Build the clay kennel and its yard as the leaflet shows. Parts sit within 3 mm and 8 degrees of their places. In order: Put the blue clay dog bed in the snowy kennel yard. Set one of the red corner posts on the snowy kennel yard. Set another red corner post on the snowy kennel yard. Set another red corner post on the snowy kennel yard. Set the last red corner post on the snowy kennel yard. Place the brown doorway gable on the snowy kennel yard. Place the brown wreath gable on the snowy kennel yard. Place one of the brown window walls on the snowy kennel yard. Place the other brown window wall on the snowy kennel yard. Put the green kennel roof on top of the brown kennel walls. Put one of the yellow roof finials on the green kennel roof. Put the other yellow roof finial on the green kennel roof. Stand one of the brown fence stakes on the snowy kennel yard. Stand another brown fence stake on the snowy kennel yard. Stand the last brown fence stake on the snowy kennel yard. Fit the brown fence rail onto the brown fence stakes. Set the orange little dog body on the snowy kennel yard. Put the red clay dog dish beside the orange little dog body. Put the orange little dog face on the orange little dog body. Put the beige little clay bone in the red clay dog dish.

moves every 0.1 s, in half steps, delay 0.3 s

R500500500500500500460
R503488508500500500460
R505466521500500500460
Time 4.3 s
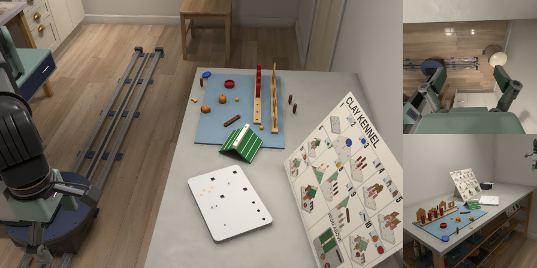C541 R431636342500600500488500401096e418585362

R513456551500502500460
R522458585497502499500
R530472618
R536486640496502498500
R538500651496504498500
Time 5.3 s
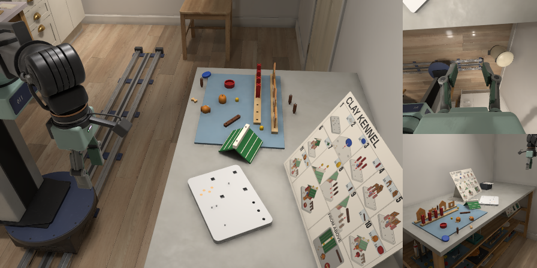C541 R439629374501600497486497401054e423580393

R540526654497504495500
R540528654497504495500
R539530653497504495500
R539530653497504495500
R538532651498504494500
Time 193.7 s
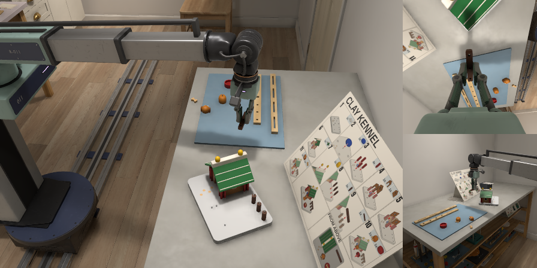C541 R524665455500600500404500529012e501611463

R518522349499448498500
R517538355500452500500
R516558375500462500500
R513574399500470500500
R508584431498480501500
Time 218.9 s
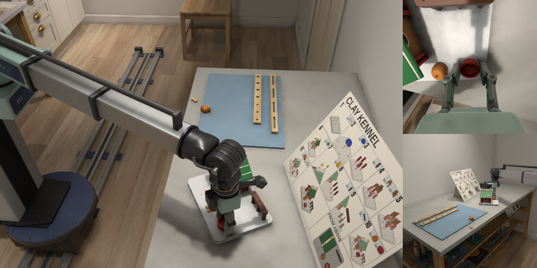C541 R507697390500600500535500406041e487640404

hold
R500502500500500500510
R500502500500500500509
hold
hold
hold
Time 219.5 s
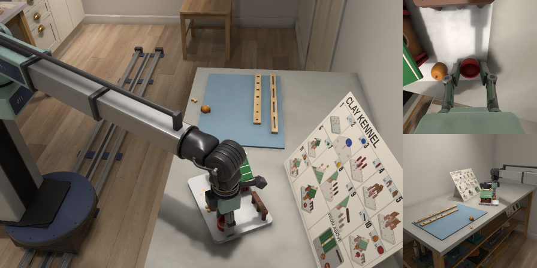C541 R507697390500600500535500406047e487640404

hold
R500472500
R500444500
R500406500
R499384503
R498370521500506500500
R496370547500516500500
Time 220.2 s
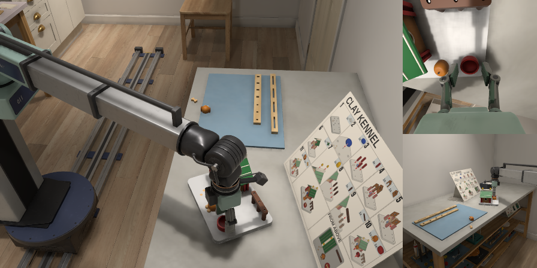C541 R507692390500600500535500406051e487637404

R492394588498534501500
R489426622498550501500
R485458648498564501500
R484478657498572501500
R482492658498578501500
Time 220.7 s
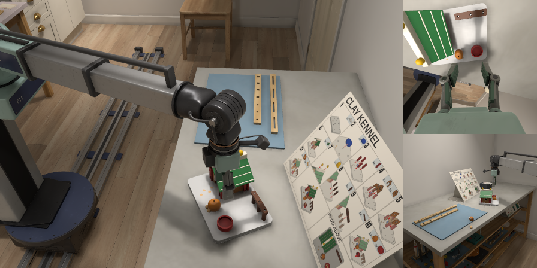C541 R507667399500600500523500403051e486614410

R484502657498582501500
R484506654497586499500
R486510653497588499500
R487514650496588498500
R485516648496588498500
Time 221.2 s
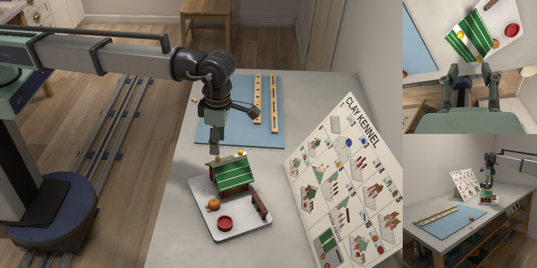C541 R503663432498600498469498405050e482609441

R485518648496588498500
R484522649496586498500
R485526651498586497500
R484530654497584495500
R485536656497582495500
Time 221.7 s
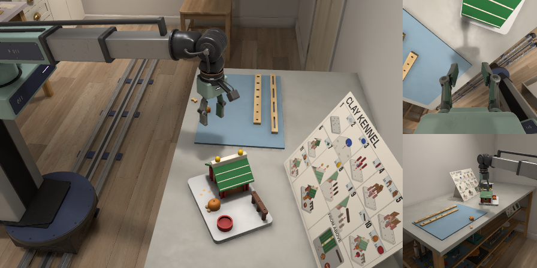C541 R500666464498600496418496443050e478612471

R484542654497578495500
R486552646498570497500
R485560634498560497500
R488568610498546497500
R492572583501534497500
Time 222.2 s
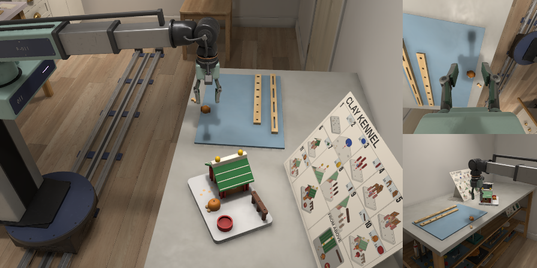C541 R497674497498600494400498499050e474618501

R495570552501520497500
R498560528
R498540511500504500500
hold
hold
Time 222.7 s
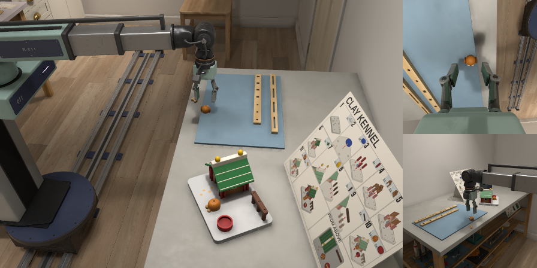C541 R495688516498600493404500527050e472631521

hold
hold
R501514497
R501526497
R501536497
R501536497
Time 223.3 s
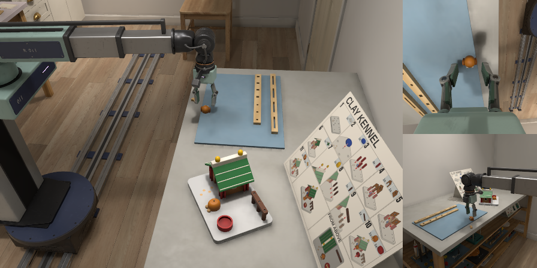C541 R495692517498600493404500528051e471635522

R501528497
R499520498
hold
hold
hold
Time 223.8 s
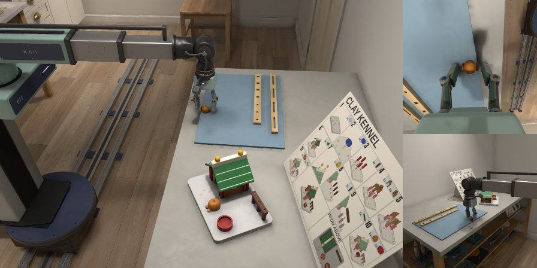C541 R495698516498600493404500528051e472640521

R500500500500500500480
hold
hold
hold
hold
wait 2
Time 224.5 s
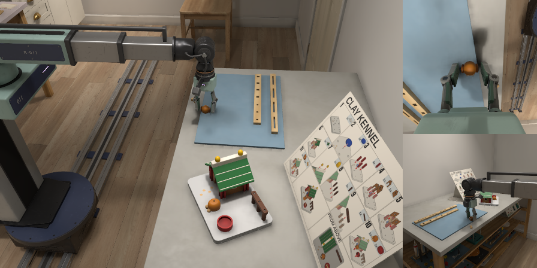C541 R495699516498600493404500528039e471641521

R500500500500500500493
R500500500500500500504
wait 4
R501476497500498500500
R502450489500496500500
R502426464503486501500
R503418437503474501500
R504416407504458502500
R505422387504444502500
